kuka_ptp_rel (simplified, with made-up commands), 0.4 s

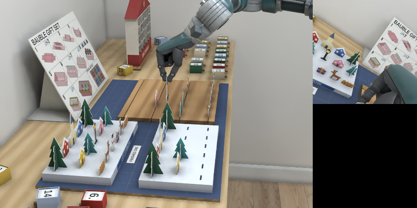R joints 96 28 -91 101 51 -87 87, 612 -19 199, 11 -1 -99, 97 -22 11, 0, tips 15 40 124, 16 52 126, 7 45 63, -10 43 56, -22 42 51. Torso joints 669. Base. Camera 498 1237 654, 11 -91 -39, -99 -11 -2

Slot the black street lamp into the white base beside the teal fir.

PTP_REL {A1 -1.66, A2 -10.50, A3 -1.64, A4 -0.01, A5 -1.54, A6 -5.07, A7 9.46}
